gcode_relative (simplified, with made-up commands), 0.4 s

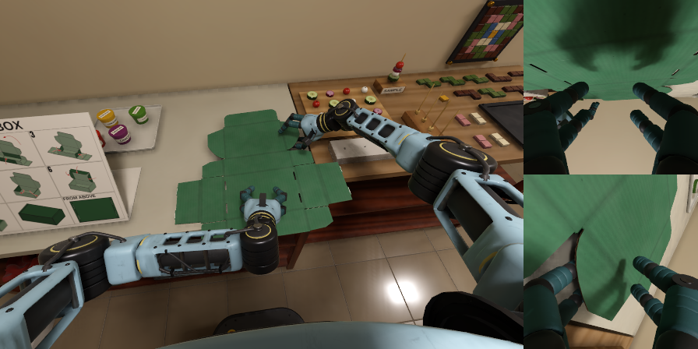R 678 -179 39, 42 61 -68, 41 54 74, 48, tips 18 -32 132, 19 32 131, -19 32 131, -19 -32 131. L 427 -54 73, 80 -14 -59, 17 98 0, 47, tips 18 32 131, 19 -32 131, -19 -32 131, -19 32 131. Base. Head -7 55. Camera 126 -11 603, 57 -7 -82, -13 -99 0

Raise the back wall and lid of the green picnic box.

T1 G91 G1 X0.0 Y0.0 Z0.0 A0.0 B0.0 C0.0 S47.6
T1 M100 (thumb) 0.1 0.5 -1.0
T2 G91 G1 X9.1 Y-0.8 Z-9.6 A0.0 B0.0 C0.0 S47.0
